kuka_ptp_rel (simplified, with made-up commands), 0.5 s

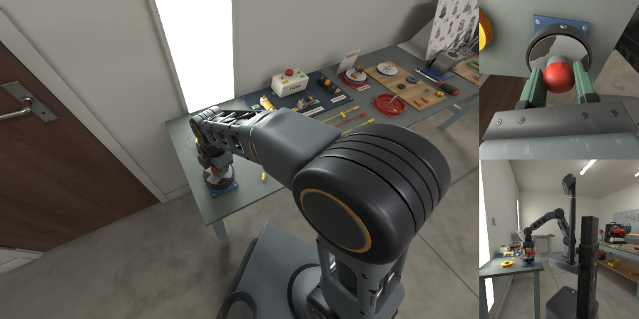R joints -66 20 105 0 54 -96, 237 399 106, 0 0 -100, -31 -95 0, 41. Torso joints 417. Base. Head 27 58. Camera 1 199 631, 47 24 -85, 46 -89 0

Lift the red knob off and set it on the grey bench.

PTP_REL {A1 -0.09, A2 -0.30, A3 0.11, A4 -0.35, A5 0.03, A6 -56.33}
GRIP(31.3)
